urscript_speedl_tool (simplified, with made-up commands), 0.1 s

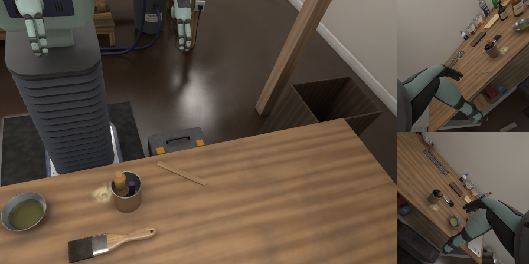R -284 425 554, 0 100 0, 33 0 -94, 81, tips 13 -10 103, 18 89 104, 3 90 105. L 19 482 707, 0 100 0, -33 0 94, 81, tips 13 10 103, 18 -89 104, 3 -90 105. Camera 808, 12 78 61, 99 -16 0

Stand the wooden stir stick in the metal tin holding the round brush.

right: speedl(in_tool([0.001, -0.002, 0.000, -0.01, 0.01, 0.00]), a=5)
right: rq_move(0)
right: set_thumb([0.000, 0.000, 0.000])
right: set_index([0.000, 0.000, 0.000])
right: set_middle([0.000, 0.000, 0.000])
left: speedl(in_tool([0.002, 0.001, 0.002, 0.01, -0.01, 0.00]), a=5)
left: rq_move(0)
left: set_thumb([0.000, 0.000, 0.000])
left: set_index([0.000, 0.000, 0.000])
left: set_middle([0.000, 0.010, 0.000])
